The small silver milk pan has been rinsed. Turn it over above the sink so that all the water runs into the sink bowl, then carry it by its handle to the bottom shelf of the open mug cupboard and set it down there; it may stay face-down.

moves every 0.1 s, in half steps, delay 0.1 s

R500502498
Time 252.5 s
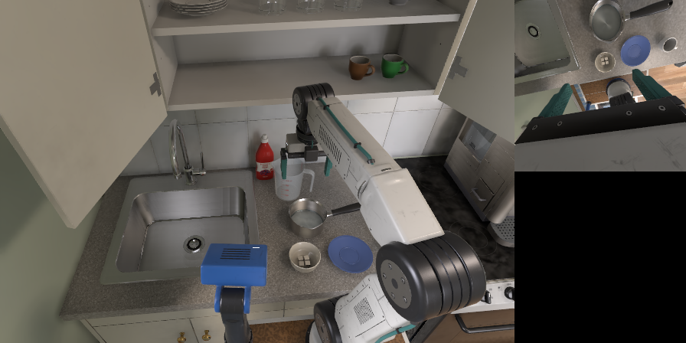C542 R532650416500600500600500507110

R504506498500502504500
R514514496500504510487
R522526498498506514500
R528536504498508520473
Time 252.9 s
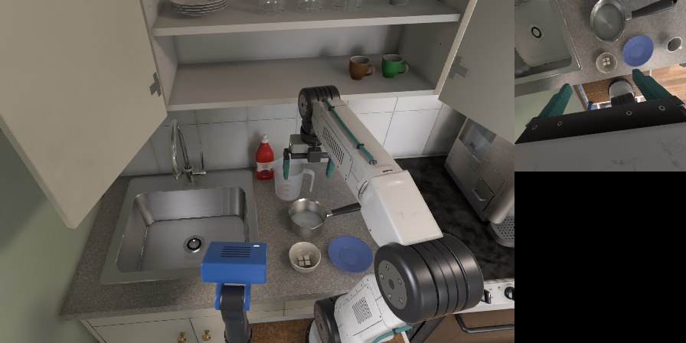C542 R534654416493600499600507504097

R534544506498510524500
R538550508500512528487
R542554512502512530500
R546558512502514532500
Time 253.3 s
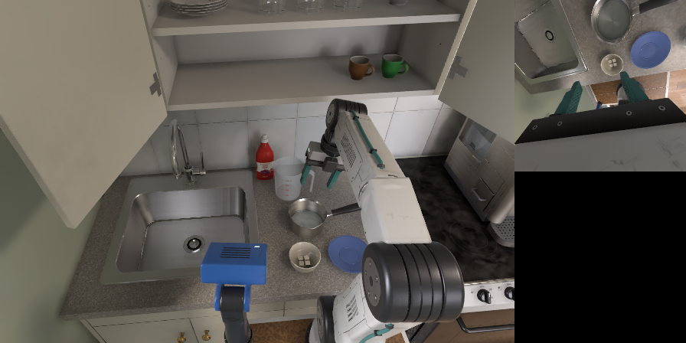C542 R543664418472596500596528496070

R550562512504518534500
R552564512506520534500
R552564512508522536500
R554566512510524536500
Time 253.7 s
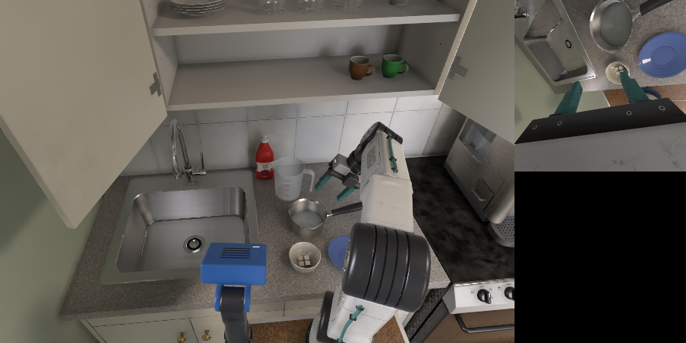C542 R554678422447584510583554484070

R554564512514524534500
R554564512514526534500
R554562510514528532500
R554560508516528530500
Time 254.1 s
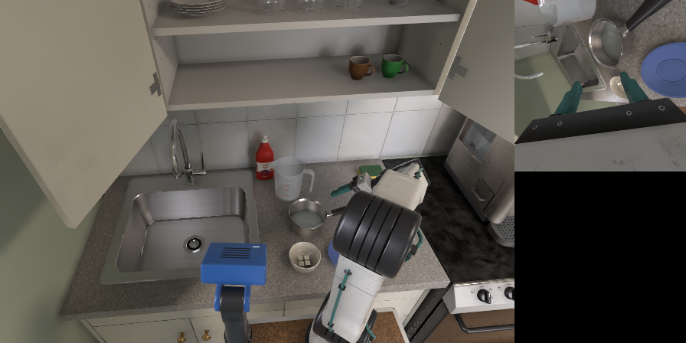C542 R566692425431565531561576477070

R550556506516528528500
R548554506514526526500
R544548504514524522500
R540542504512524520500
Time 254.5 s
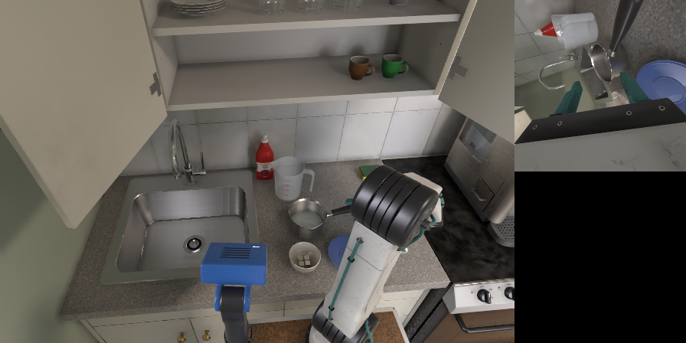C542 R577704426428546552539589476070

R534534502510522516500
R526528502508516512500
R516518500504510506500
R506508498502504502500
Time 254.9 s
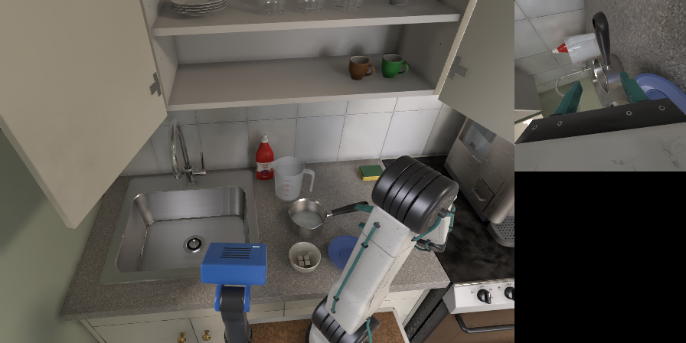C542 R583710427431535563527594478070

hold
hold
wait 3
R500502496
hold
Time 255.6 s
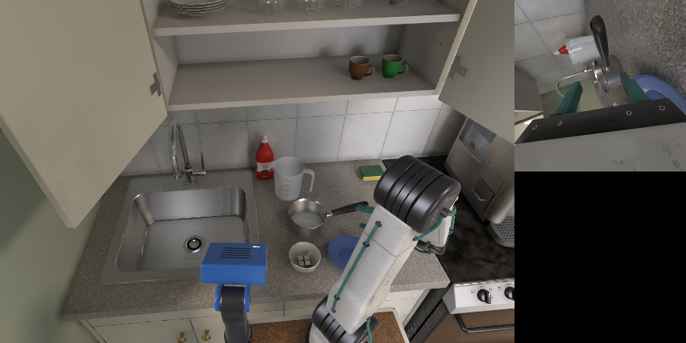C542 R583710427431535564527594478070

hold
R498502500
R490510510
R480520522
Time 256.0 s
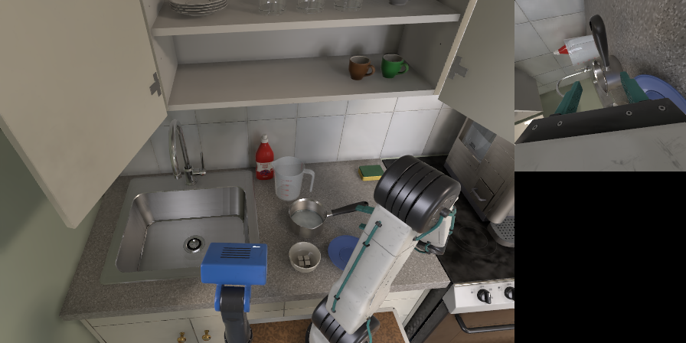C542 R583710427431535564527594478070

R468528536
R462534544500502500488
R460536548
R462534546500500500480
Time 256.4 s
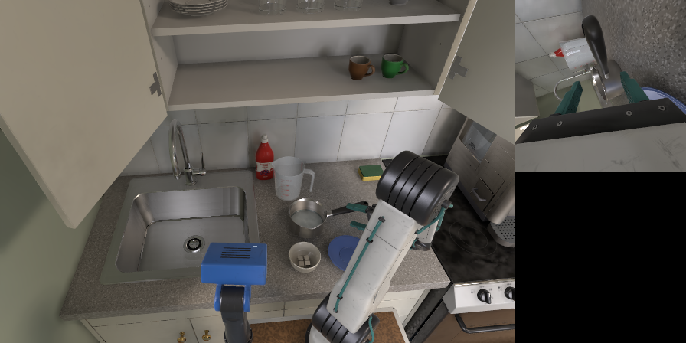C542 R575717436431535564527594477070

R466528540
R474522530
R484516520
R490510510
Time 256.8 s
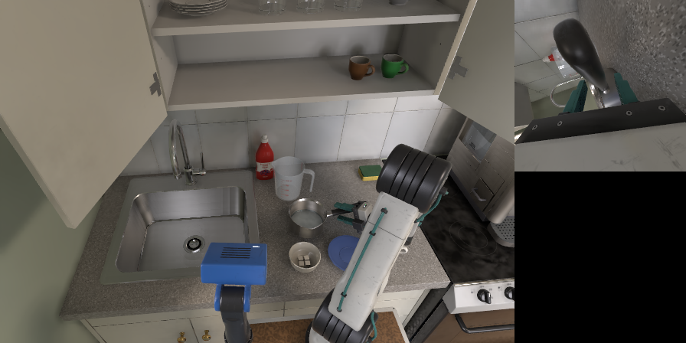C542 R568722445431535563527594477050

R494504504
hold
hold
R502500498500500500460
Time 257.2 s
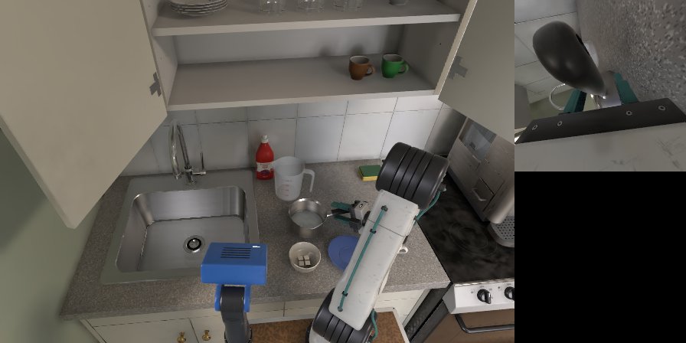C542 R568723446431535564527594477050

R500500498500500500460
R500500498500500500460
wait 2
R500502498502500500467
hold
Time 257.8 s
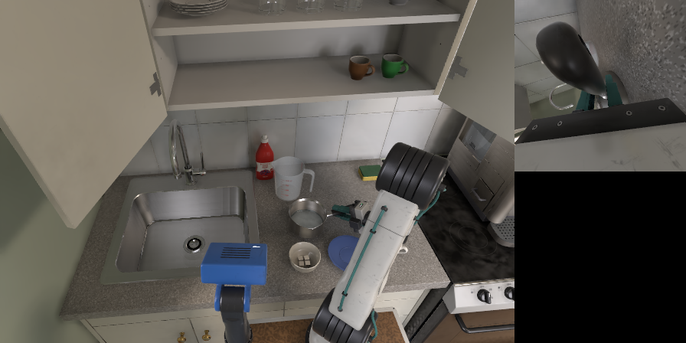C542 R568723446431535564527594478020

hold
R500502496
R500496496
R500486498
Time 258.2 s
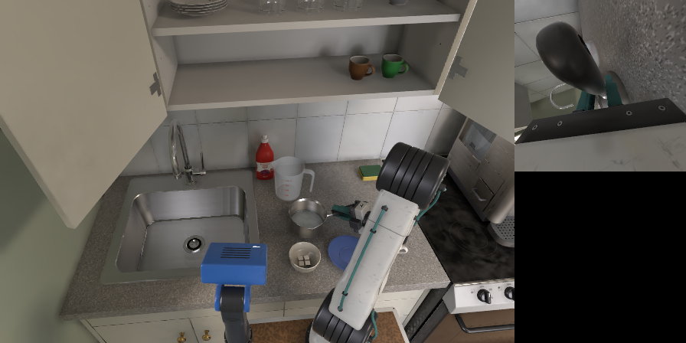C542 R567723446431534564527594479019

R500472498
R500462498
R502458498
R502460498
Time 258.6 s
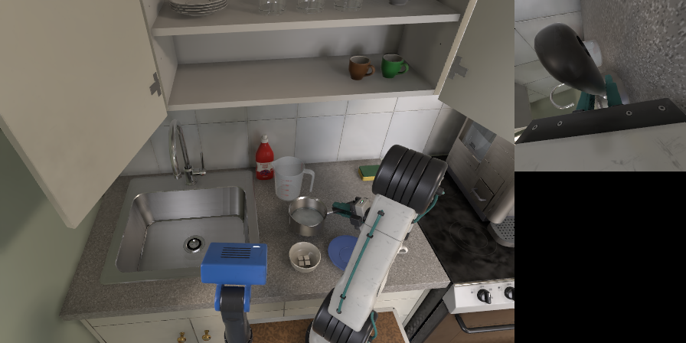C542 R568717446432536564528593478019

R500468498
R500478498
R500488498
hold
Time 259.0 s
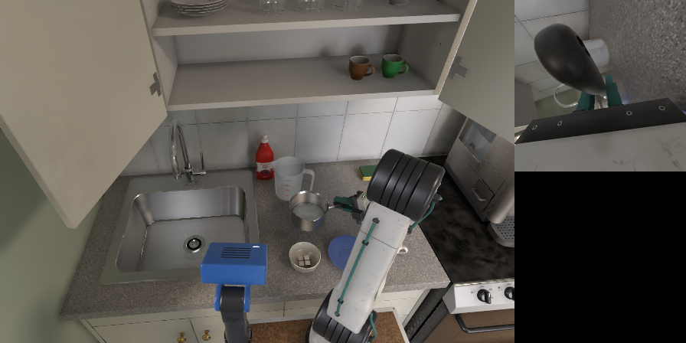C542 R568711446432536564528593478019

R500498498500500506500
hold
hold
R488494500500498504500
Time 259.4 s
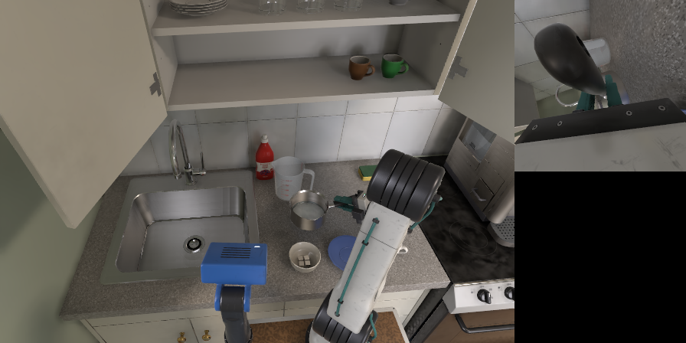C542 R568711446431535564527594478019

R476492502502496506500
R466490502502494508500
R458488502502492506500
R450488502502490504500
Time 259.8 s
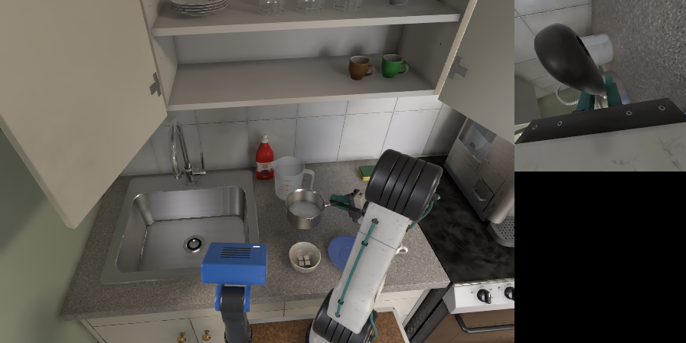C542 R562709447428533562526594480019

R444488502500490504500
R438488502500488504500
R434488500500486502500
R430490498500486502500
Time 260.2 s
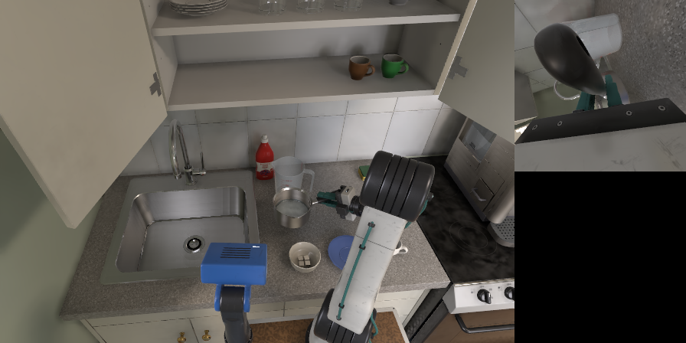C542 R549707448423533555528594482019

R428488496500484504500
R426488496500484504500
R424490496500484504500
R422490493500482504500
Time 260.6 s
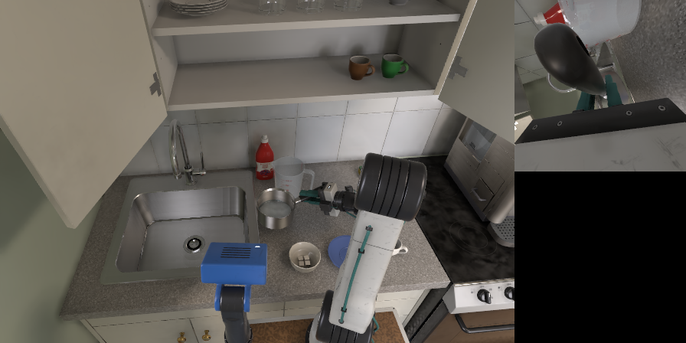C542 R532705448418533546530594486019

R422488493500482504500
R422486493500482504500
R422486493500482504500
R422488491498482502500
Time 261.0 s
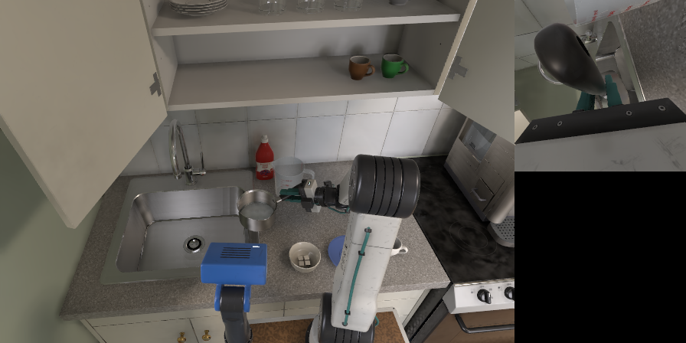C542 R514703448412532535531595490019

R424490492498482500500
R426492492496482498500
R428494490492484496500
R430500490486486490500
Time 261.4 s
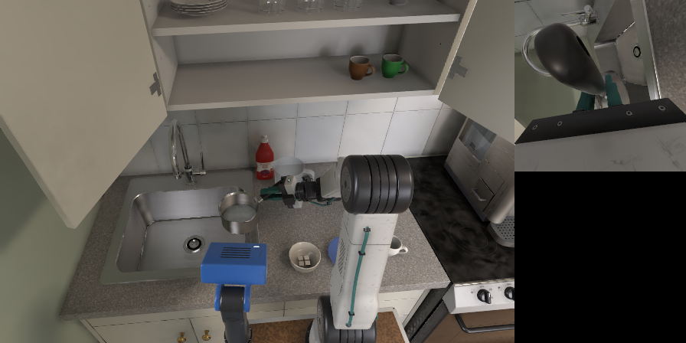C542 R497701447409536522535593493019

R432504490480488486500
R436510490476492484500
R442514488472496482500
R448516488466502480500
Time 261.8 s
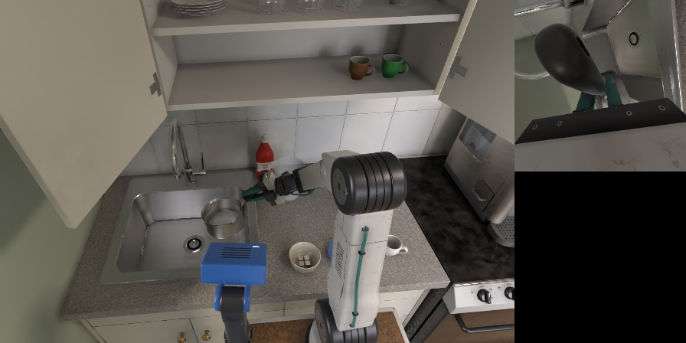C542 R482703445414550509548586482019

R452516486462506480500
R458518484458508480500
R466518484456512480500
R472516484454516482500
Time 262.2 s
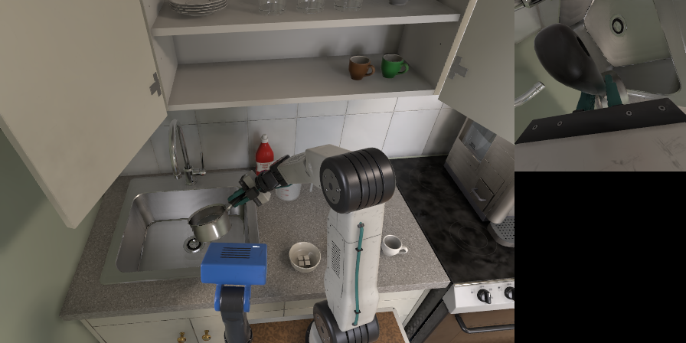C542 R472708442425565496561567457019

R476514482452518482500
R480512482450520482500
R482510482448524482500
R484510482446526482500
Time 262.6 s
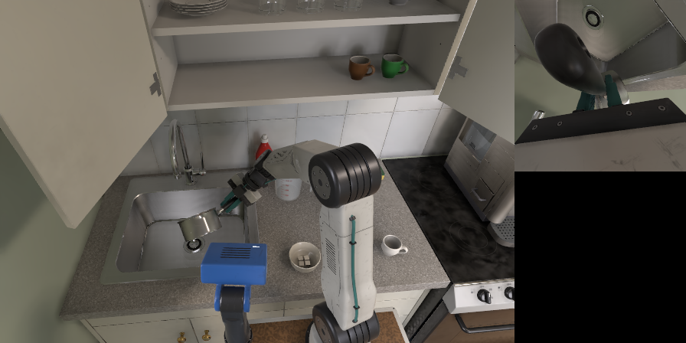C542 R467711439434572481560536429019

R484510480446528484500
R484506480444528486500
R484502480444528486500
R484504482442530488500
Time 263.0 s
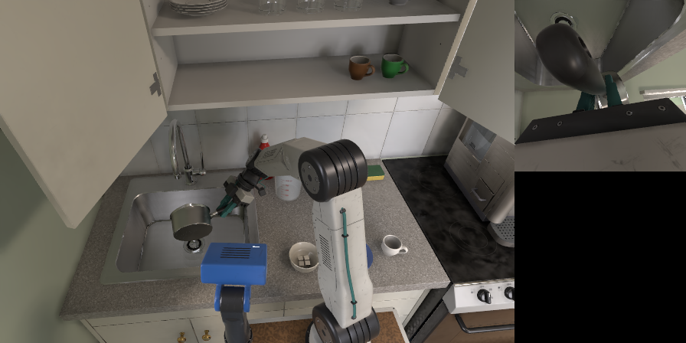C542 R463713435438570464545494411019

R484500482442530492500
R484500482442528496500
R484498482444528496500
R484498482444528498500
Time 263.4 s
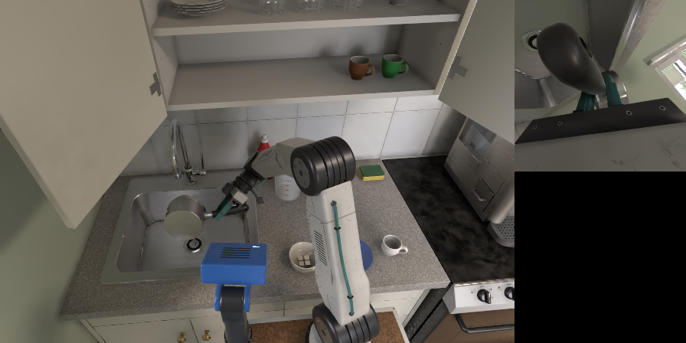C542 R459713431432555451522452415019

R484498482444528500500
R484498484444526502500
R486496486446522502500
R488496488448520504500
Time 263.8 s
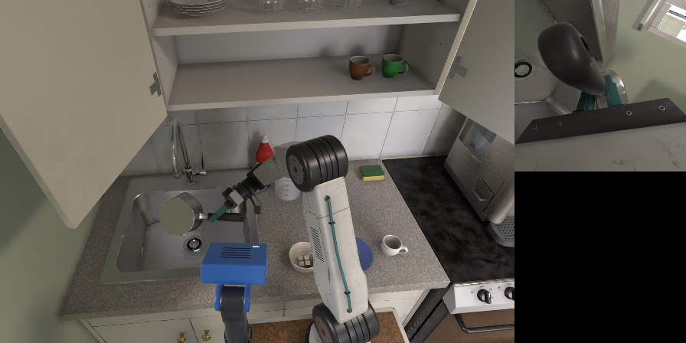C542 R455713428422534447505420441019

R488494488450520506500
R492494488452516508500
R494492490456512508500
R496492490460510508500
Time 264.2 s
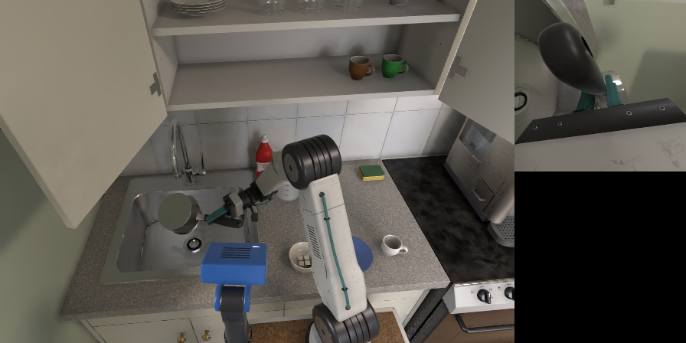C542 R453712426414511450502403475019

R498488490466508510500
R498490490474506510500
R498492492482504508500
hold
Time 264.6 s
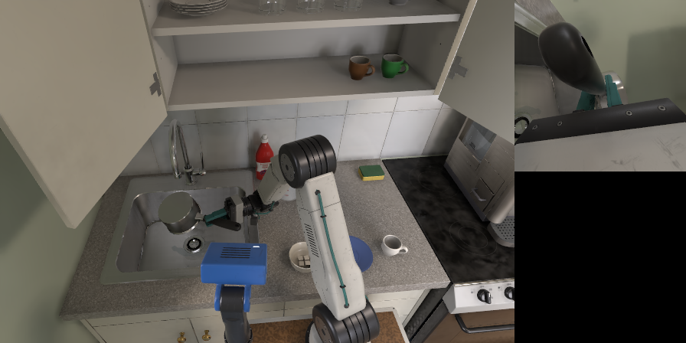C542 R452710424411494455507400499019

R500498498498500502500
hold
hold
hold
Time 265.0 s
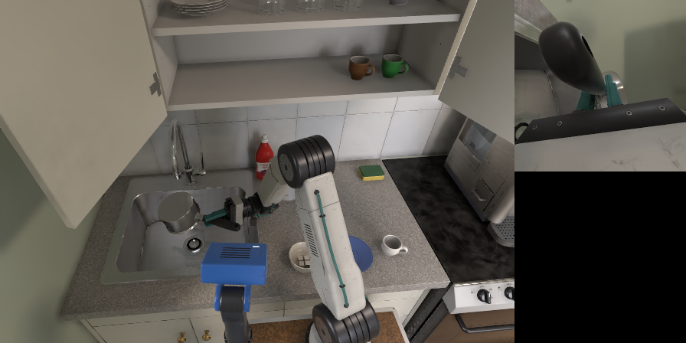C542 R452709424411493456507400501019

R506494492506496500500
R512488486512494496500
R516482484520494494500
R520478484524494494500
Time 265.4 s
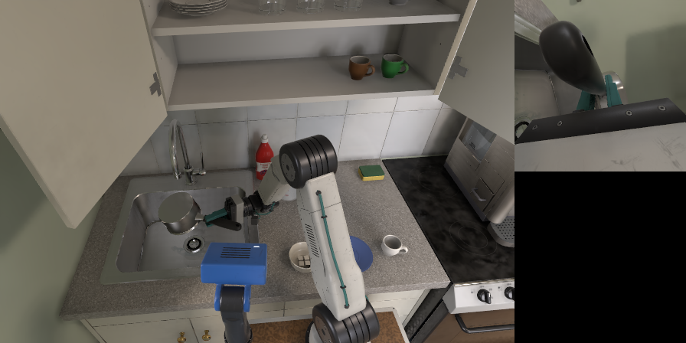C542 R454708422412499452504400496019

R524470486528492494500
R526462488534492492500
R528456488538492490500
R530450488542492490500
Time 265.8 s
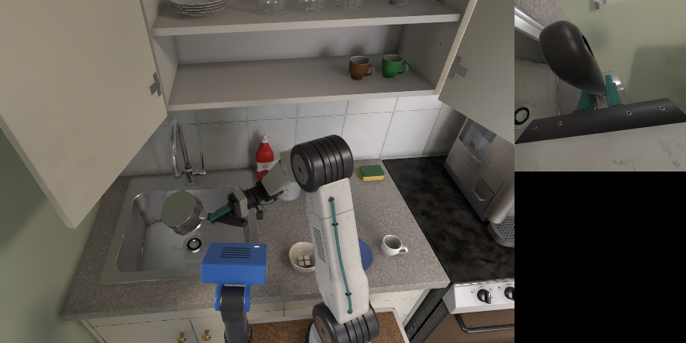C542 R459701420416518449496404472019

R530446492544492492500
R532440494548492492500
R534436496550492492500
R536432496552492492500
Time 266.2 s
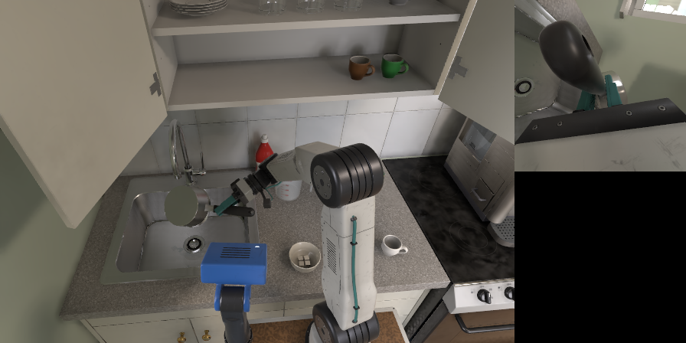C542 R467689418422543455490420440019

R536430496554492490500
R534426496556492490500
R534424498556494492500
R536420498556494492500
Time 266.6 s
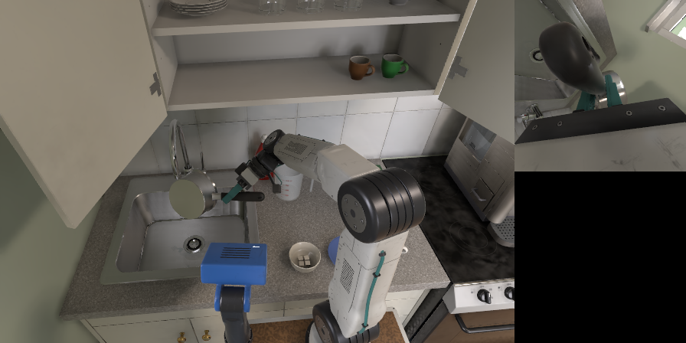C542 R474673418430566474489453413019

R536418496556494492500
R534418496556492492500
R534418496556492492500
R534418496556494492500
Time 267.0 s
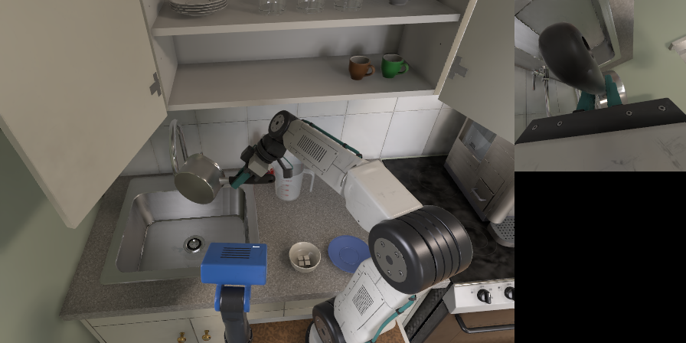C542 R483655418437578502491496400019

R534414494554494492500
R532416494552494492500
R532420494550494492500
R530420492550494492500
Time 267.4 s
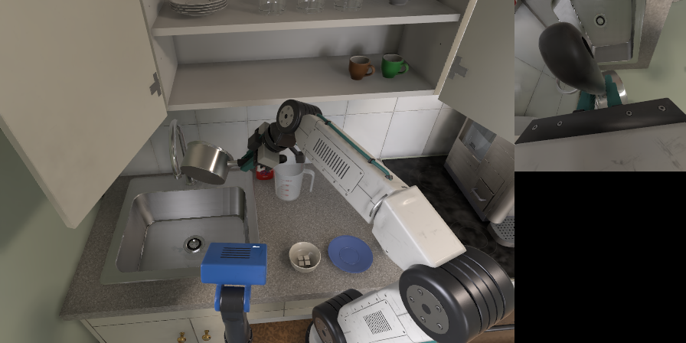C542 R490637418443576532497537407019

R528424490546494492500
R526426490544496492500
R524432490540496494500
R522438488536496494500
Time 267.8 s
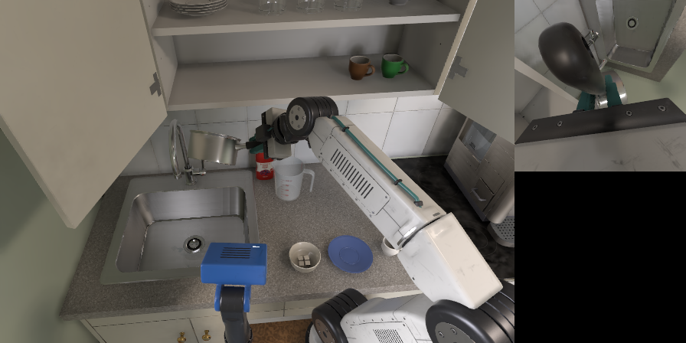C542 R497620416448566555505566425019

R520446490532496494500
R518452490528496496500
R514462492524498496500
R508472492518498498500
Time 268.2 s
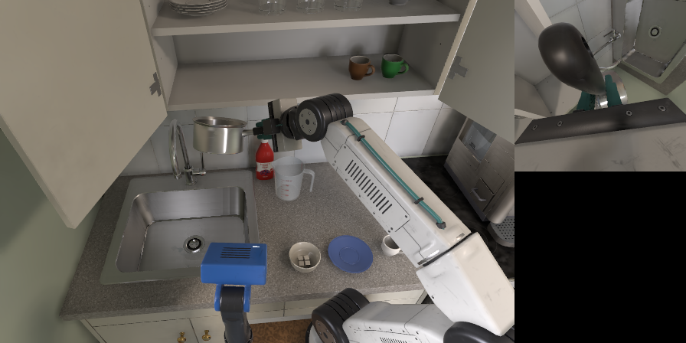C542 R501609415450554567512581443019

R504484494
R502494496502500502500
hold
hold
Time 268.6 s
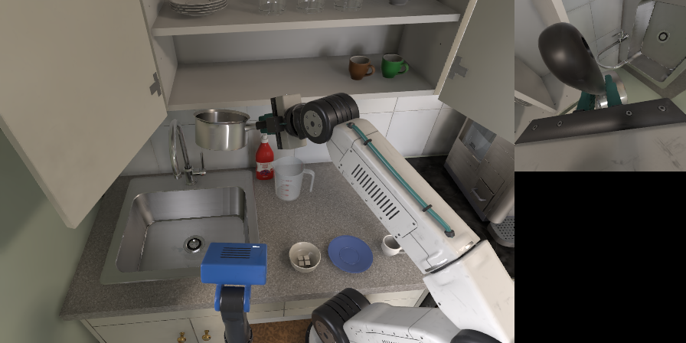C542 R502606415451552570513584448019

hold
hold
R500488498508498500500
R502476500514498500500
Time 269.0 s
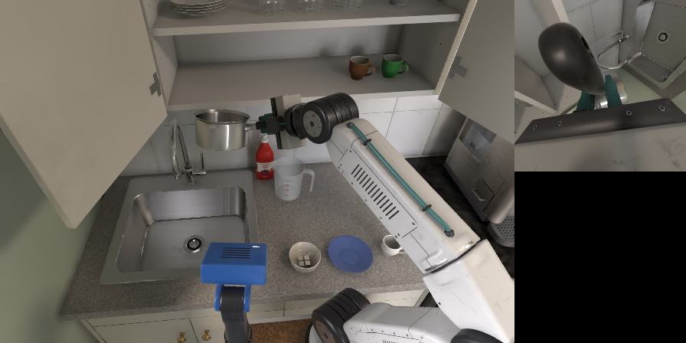C542 R502606415450551570514584448019

R504468502518498500500
R504464508522498498500
R506460518524498496500
R506458526524500496500
